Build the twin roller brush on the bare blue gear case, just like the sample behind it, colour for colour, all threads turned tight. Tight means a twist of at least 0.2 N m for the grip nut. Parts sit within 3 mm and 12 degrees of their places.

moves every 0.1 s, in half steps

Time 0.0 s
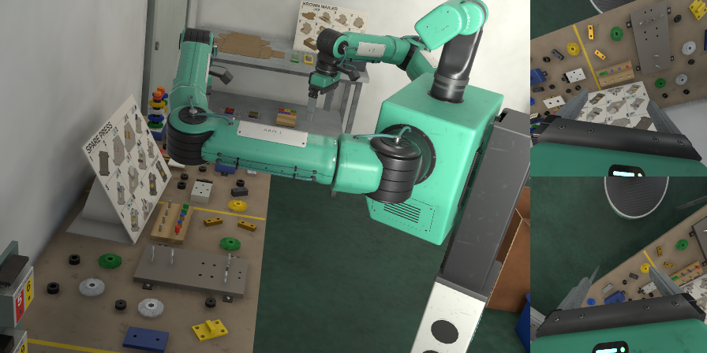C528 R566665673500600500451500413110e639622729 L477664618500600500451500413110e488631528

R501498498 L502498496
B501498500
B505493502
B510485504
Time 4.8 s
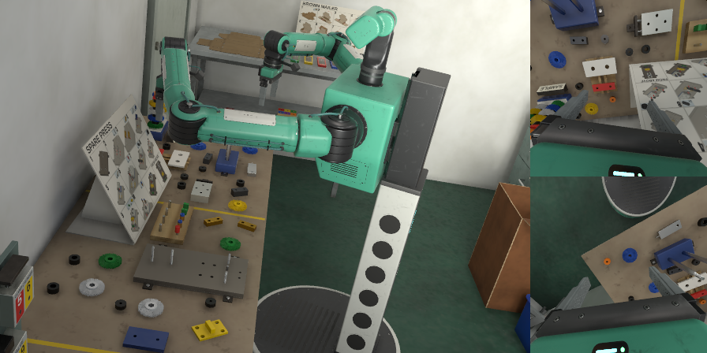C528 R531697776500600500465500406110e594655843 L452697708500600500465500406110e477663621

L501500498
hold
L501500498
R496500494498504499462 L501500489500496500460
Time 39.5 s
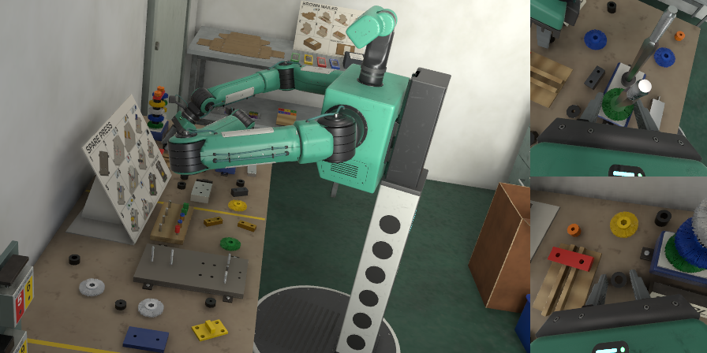C528 R445746749447582478462500592032e549683815 L504735727488581557598500522066e480680609

R503498499500500500468
hold
R503494499 L502494496
R503474499 L505474485
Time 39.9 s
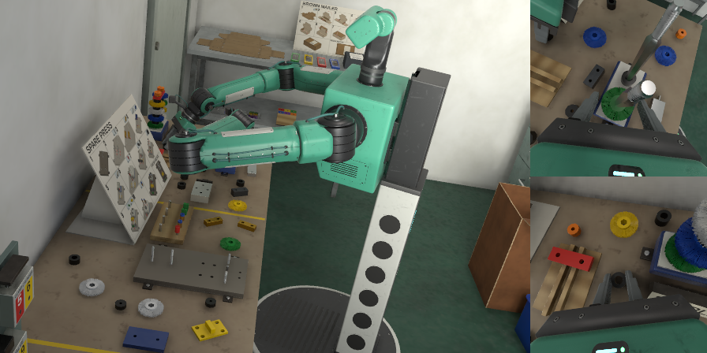C528 R445746749447582478462500592025e549683815 L504735727488582556598499522073e480680609

R508450497 L507452468e502466470
R529432487502502501500 L508434448e506450447
R551424478502506501500 L506428429
R567424473500508500500 L496444413
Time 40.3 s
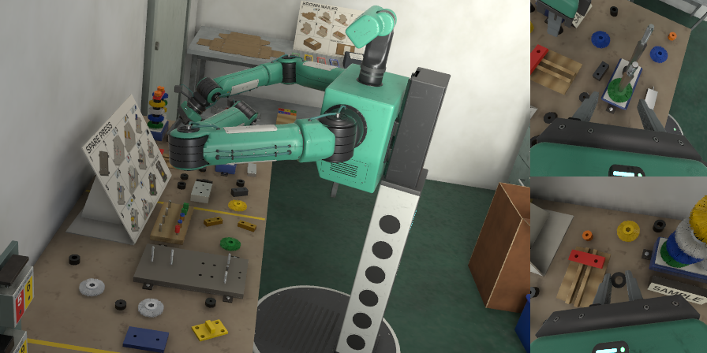C528 R451733747446582479464500593025e551677818 L505723716488582556598500522073e482671597

R572428469500510500500 L485466401500498500500
R573434469501510498500 L478480395e561476378
R576436469499510497500 L477486393e573476380
R579440468500510500500 L476488392500498500500e586484386
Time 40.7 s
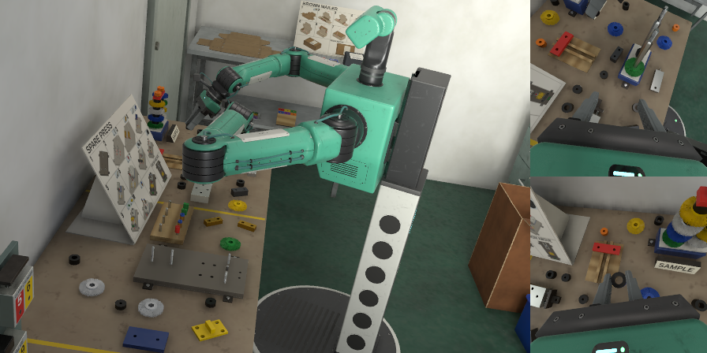C528 R467718740445582483471500596025e554670823 L500717693487582556597500523073e495666571

R581444467500510500500e503468504 L475488394e594488393
R584448466501510498500e499466502 L477488394
R587456465501512498500e495472497 L477488394e556494450
R589460464499512497500e490478493 L477486394497498501500e544496466
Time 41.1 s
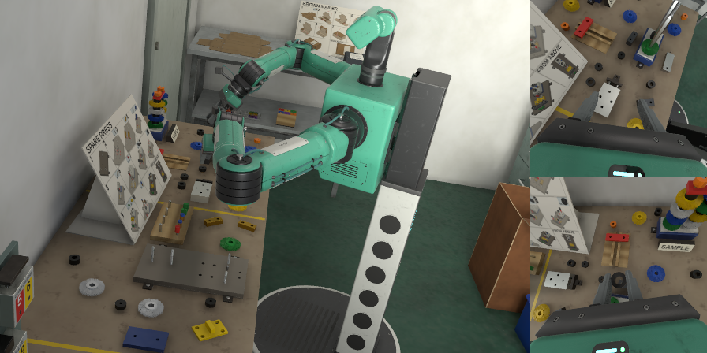C528 R485706732444582488479500598025e555663823 L495715670487582555597500524073e517663548

R586466467499512497500e486478488 L476486392e547498468
R572474471500510500500e485480486 L477486388e624502435
R554480478500506500500 L478488386506498501500
R530488488 L478488391
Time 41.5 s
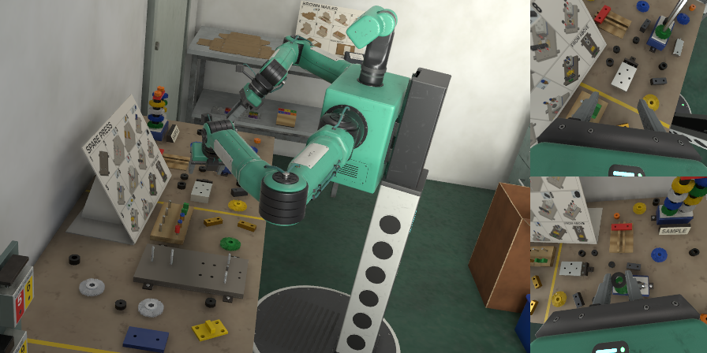C528 R500700726443582492486500599025e552659821 L489712646486581556597500525073e543663535

L476486396
L475486398497498501500
L476488396
L477486394
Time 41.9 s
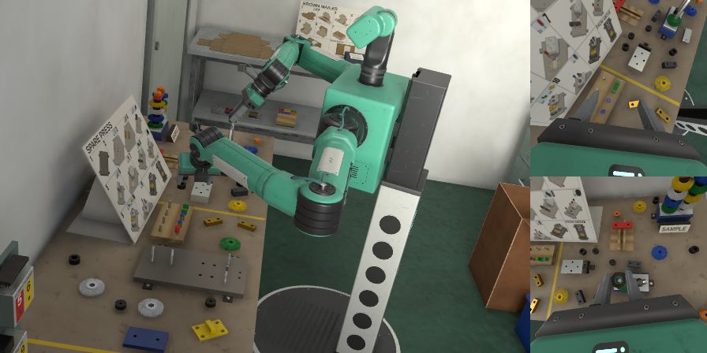C528 R501700726443582492486500599025e552659821 L483710623485582556596500526073e561663530

L477486394e547508495
L478486395500498500500e538510496
R502500501 L478488395e528506498
L478490395498498499500e521506499
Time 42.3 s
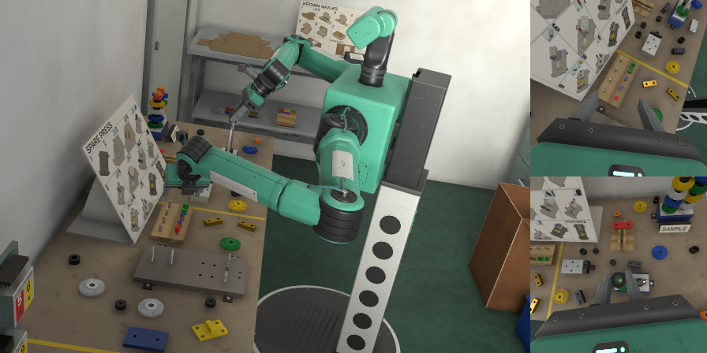C528 R501700725443582492486500599025e552659821 L477707599484581556596500527073e570665529

L480494396e516504499
L484504394e512500499
L488516394e509504500
L494526396500498500500
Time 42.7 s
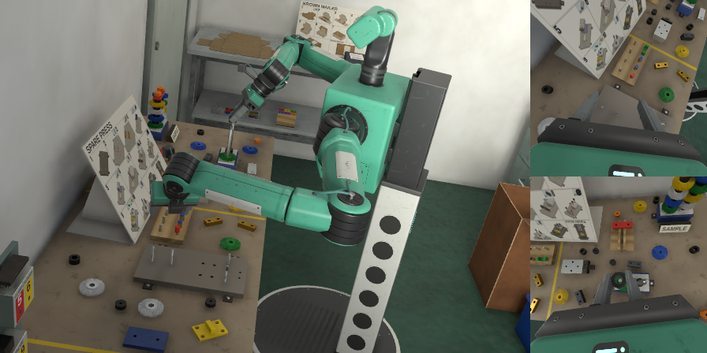C528 R501700725443582492486500599025e552659821 L473708576485582556596499528073e574666529

L498534401
L503546403497498501500
L506552407497498501500e500502500
L508554408e497506501
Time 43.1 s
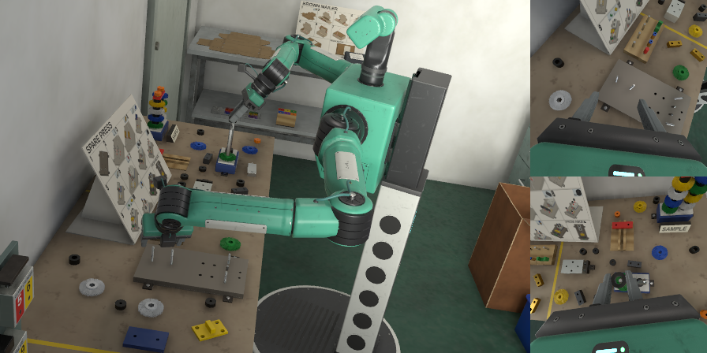C528 R501700725443582492486500599025e552659821 L473718554483582555596500529073e575666529

L510556409e488508501
L510556409498498499500e479506501
L508554412
L507544428
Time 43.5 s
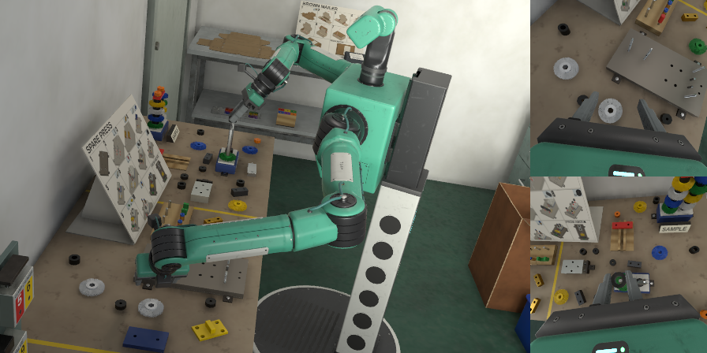C528 R501700725443582492486500599025e552659821 L474731534483582555595500530073e571667529

L508532448
L506516474
L504502493
hold
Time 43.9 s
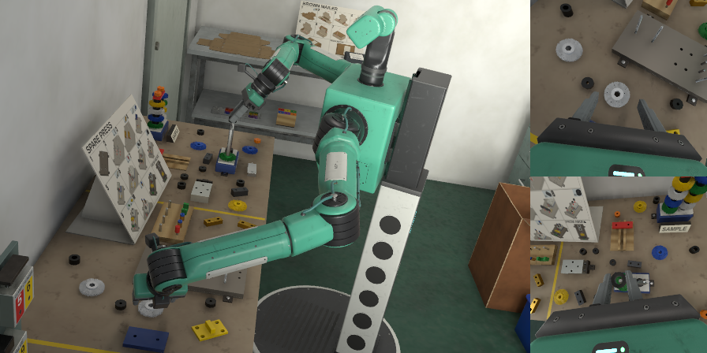C528 R501700725443582492486500599025e552659821 L475736526483582555595500530073e569667529

hold
hold
hold
R504498502 L501496503
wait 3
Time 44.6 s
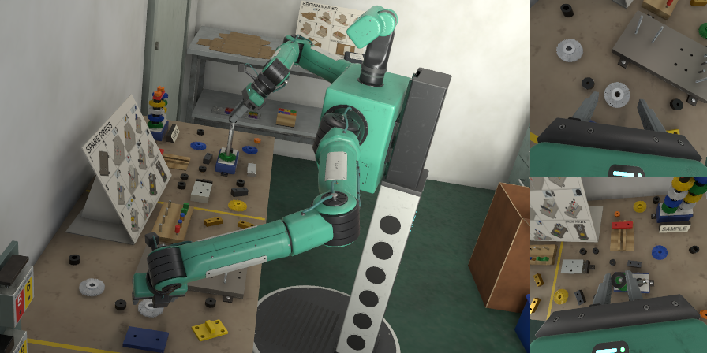C528 R501700726443582492486500599025e552659821 L475736527483582555595500530073e569667529

R502510501 L502502505500492500500
R501520503 L500508509500484500500
R501530503 L501514512500478500500
R502536501 L499516511499474502500
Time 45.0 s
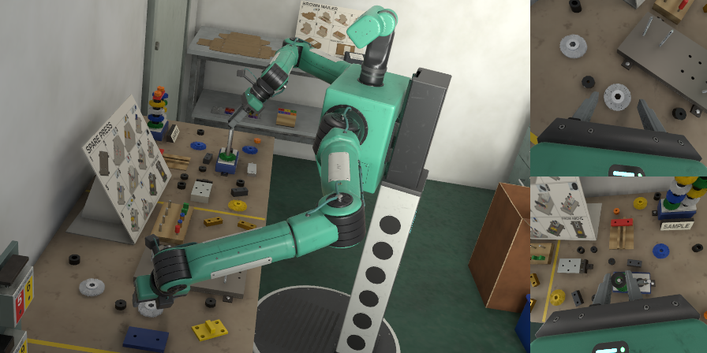C528 R501705726443582492486500599025e552661821 L474738528476582552591499542073e572667529

R504540500 L498520513499480502500
R504548502 L496522513500488500500
R502562501e499534497 L495524515
R502572501 L496522513
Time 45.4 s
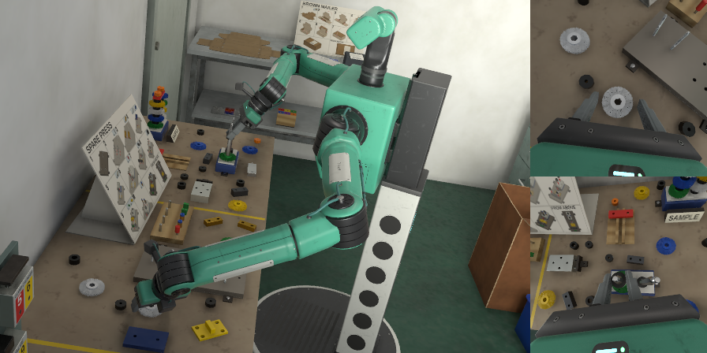C528 R501718726443582492486500599025e552669821 L473744531472582550587499549073e573668529

R502572501 L498512508
R504566502
R504550500
R504532502e502518496
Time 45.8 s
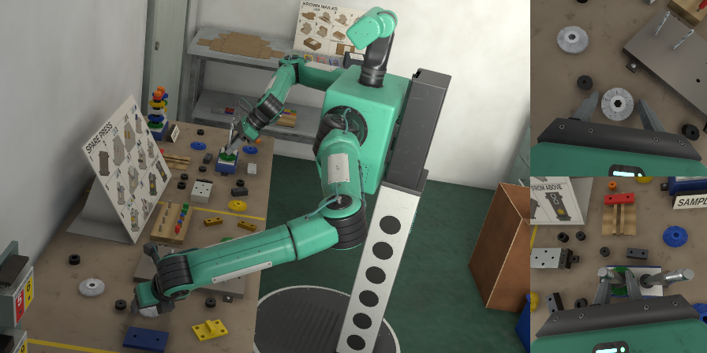C528 R501731726443582492486500599025e553678820 L473745532472582550587500549073e572668529

R502514501e498504495
hold
hold
hold
R502500501500500500517 L502496501500500500460
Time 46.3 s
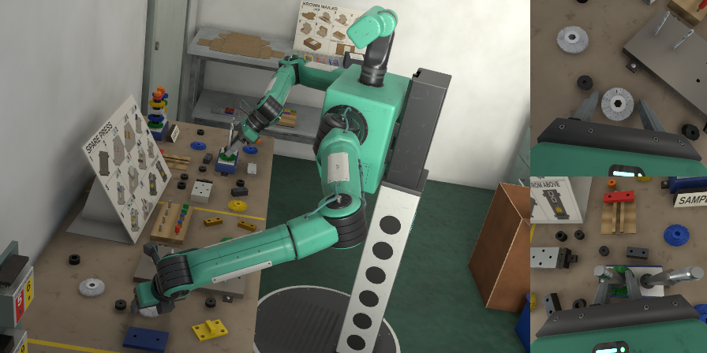C528 R501732726443582492486500599025e553679820 L473745532472582550587500549072e572667529

L502496501500500500460
L502498501500500500460
L502498501500500500490
R511488501 L503484504499500502490
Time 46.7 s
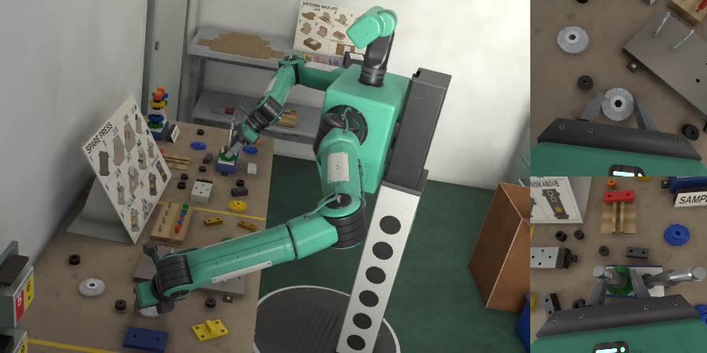C528 R501732726443582492486500599042e553679820 L472745532472582550587500549057e572667529

R523470503 L504458506499500502490e516502499
R535450511 L512442526500508500500
R548432520500498500500 L525440557500522500500
R546440538500492500500e547454544 L534446584500532500500
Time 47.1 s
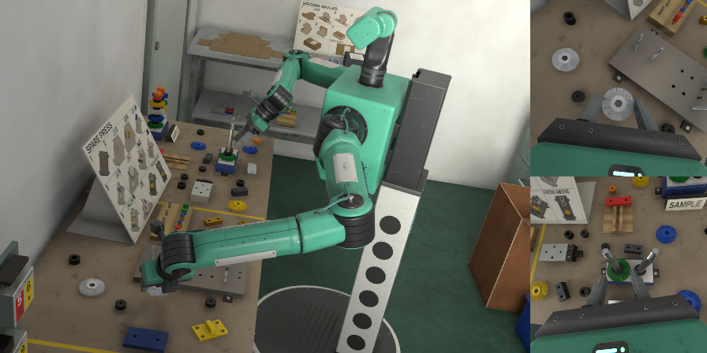C528 R509721728443582491485500599042e556674824 L476733540477582552592500540057e577667529

R530466564500484500500e588462566 L539452596503536499500e519500498
R514490585500476500500e616476571 L540454598503538499500
R498504593500472500500e627484568 L540454598502538501500
R482508594500472500500e615486551 L540454598500538500500
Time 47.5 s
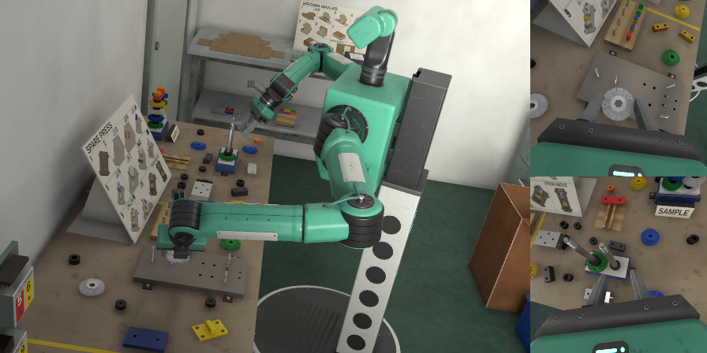C528 R510719747446582481467500594042e579667838 L485724562493582557599500512057e581666529

R471508590499470502500e596488532 L539456597501538498500
R460508585499470502500e572488522 L539456597503538499500
R451510581500470500500e543494512 L539456596503538499500
R445508580502470501500e520494505 L539454596500538500500
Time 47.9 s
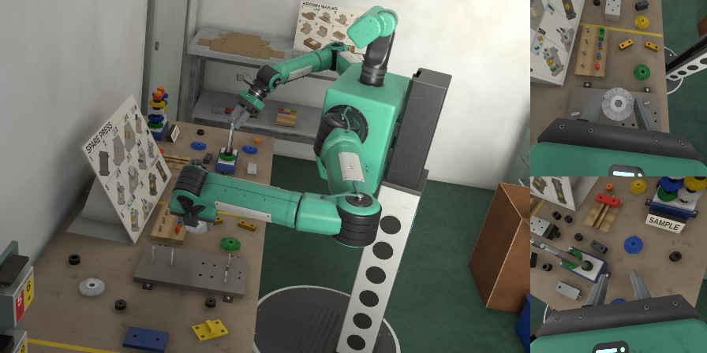C528 R501721766452582469447501585042e596665844 L493714583510582556599500484057e579666529

R445510580501470503500 L539454596500538500500
R446512578499470502500 L541454597503538499500
R446510578500470500500 L541454597503538499500
R446510578502470501500 L539454596500538500500
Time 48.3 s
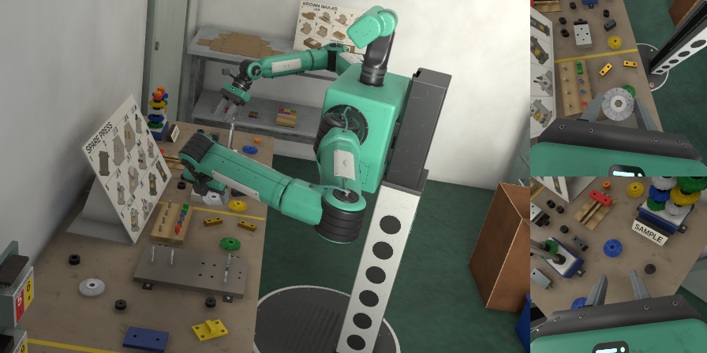C528 R488724783460582459429501570042e595666844 L502705604525582551590500456057e570665529

R446510578502468501500 L539454596501538498500
R448520568501472503500 L538458595503538499500
R452534552501476503500 L536460594503538499500
R466546528502484501500 L530464593502536501500
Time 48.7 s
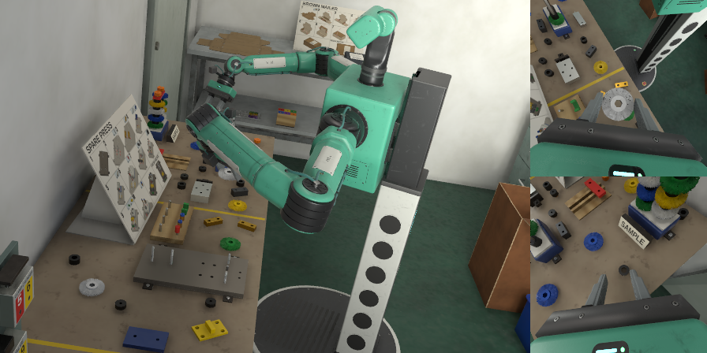C528 R477730796469582452416501555042e586671841 L509696624539582542573500432057e553663532

R479546505 L524472595500536500500
R492536494e484512492 L522478596501538498500
Re493504496 L514484597503538499500
R503500499500500500500 L508492596502538501500e375478576
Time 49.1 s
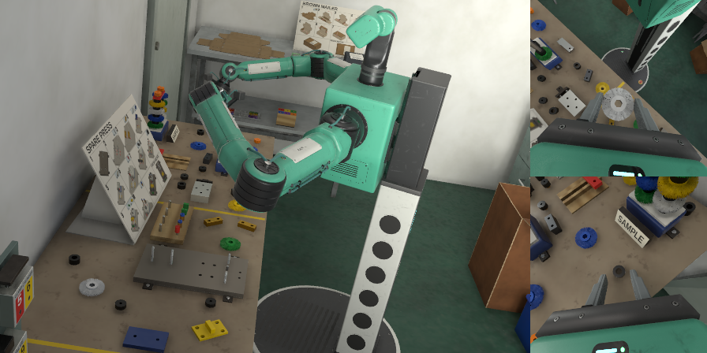C528 R475736796469582452416500554042e582674839 L513692645550582529551500414057e526660542

L503500597500536500500
L498502597500536500500
L497506597502538501500
L495508596502538501500
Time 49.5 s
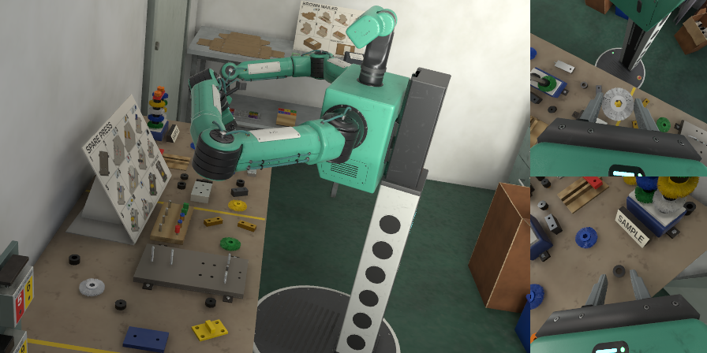C528 R475736796470582452416501554042e582675839 L512693666556582513524500403057e500657564

L496506594502536501500e415492625
L497506597502536501500e426492631
L495506596502536501500e438496634
L494508593500536500500e449500633
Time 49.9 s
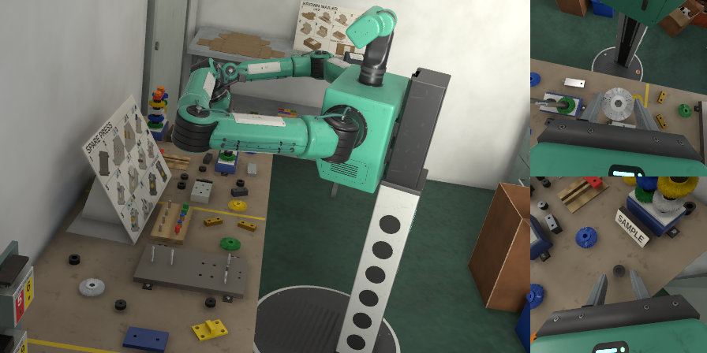C528 R475736796470582452416500554042e583675839 L511695688558582497495500400057e484655592

R501498498 L494508593500538500500e460500634
L494508593502538501500
L493508595502536501500
L493506595500536500500
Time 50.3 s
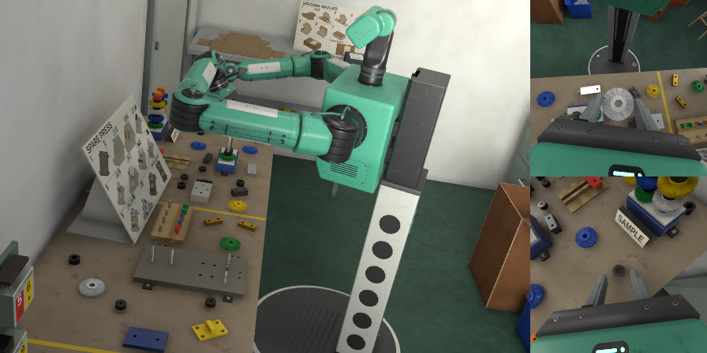C528 R475737796470582452416500554042e582675839 L509697709555581481468500405057e477656622

L494506593499538502500e503496633
L491508594502538501500e515468635
L491506594502536501500e529444631
L492504583502532501500e537442619
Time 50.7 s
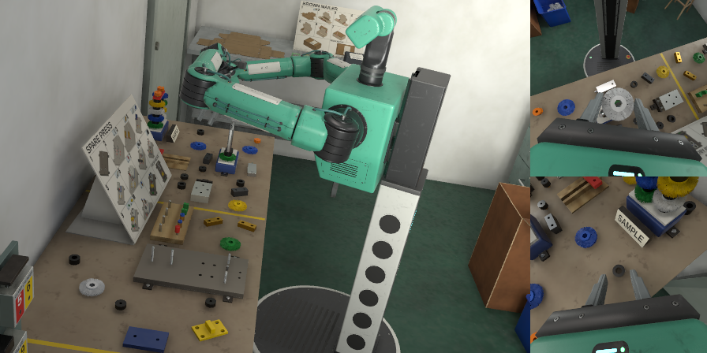C528 R475737796470582451416501554042e583675839 L507699730548581466442500418057e480650652

L493502564501526503500e534466593
L493502537501518503500e523488556
L496500512
L498498499
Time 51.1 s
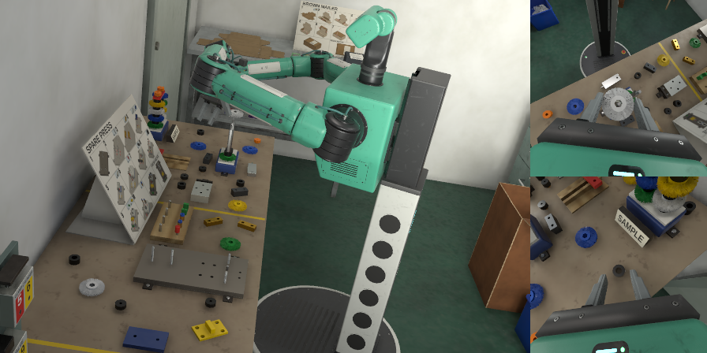C528 R475737796470582451416501554042e582674839 L506699738543582461434499425057e485645666

hold
hold
hold
hold
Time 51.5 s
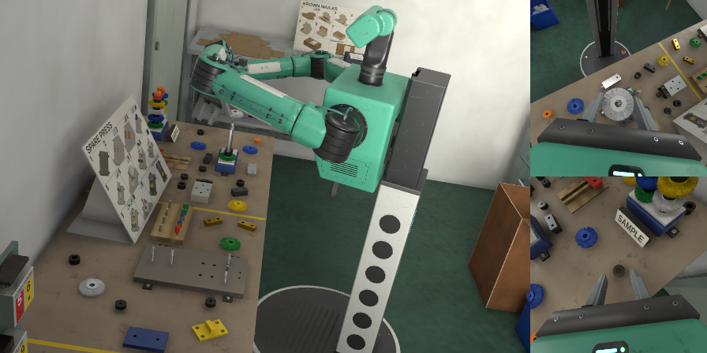C528 R475737796470582451416500554042e582674839 L506699738543582462434500425057e485645666

L501498494
L499498493
hold
hold
hold
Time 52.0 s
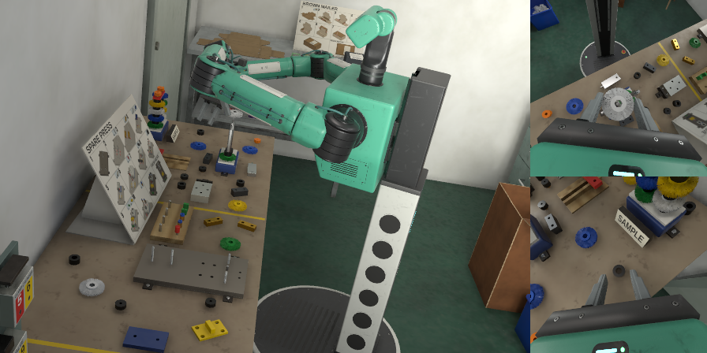C528 R475737796470582451416501554042e582674839 L505699737543582462434500425057e485645665

R496518487 L502510496
R489538477 L503522495
R487542476 L500530496503502499500
R490534479 L501536498
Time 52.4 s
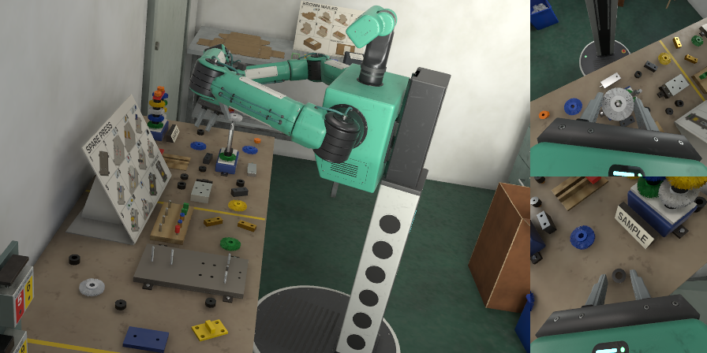C528 R473743793470582451416501554042e579678837 L505704737543582462433500425057e484648665

R496520487 L504542497500500500500
L504546497
L501560498
L502574496e500540509
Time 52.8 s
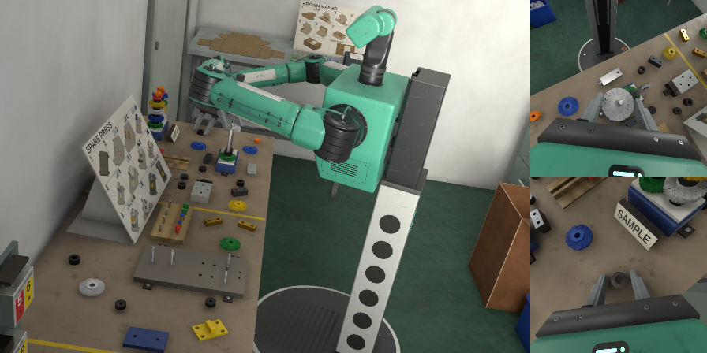C528 R472746791470582451416500554042e578679836 L505715737543582462433500425057e484654666

L502576496e502538510
Re496498498 L501568498
L501550498
L502530496
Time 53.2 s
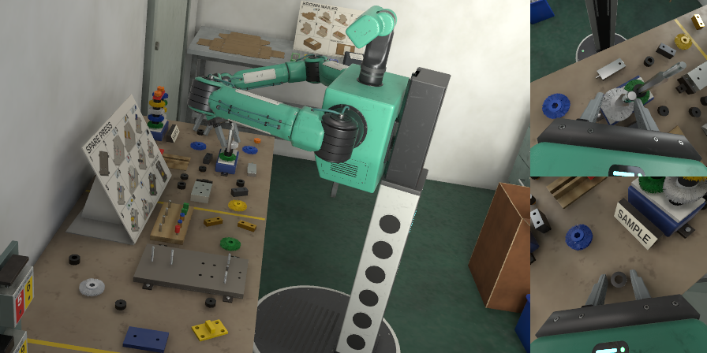C528 R472746791470582452416500554042e578678837 L505730737543582462433500425057e484661668

L502514496
hold
hold
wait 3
R500496496
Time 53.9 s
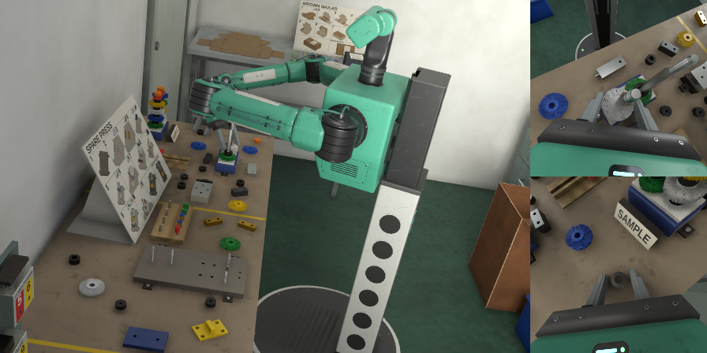C528 R472746791470582451416500554042e578678836 L505731737543582462433500425057e484663668

hold
hold
hold
R501498498 L501500498502500501516
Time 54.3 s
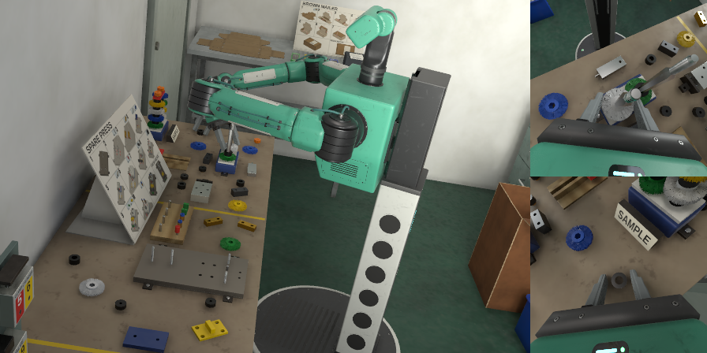C528 R472746791470582451416500554042e578678836 L505731737543582462433500425058e484663668

hold
hold
hold
Le501514503
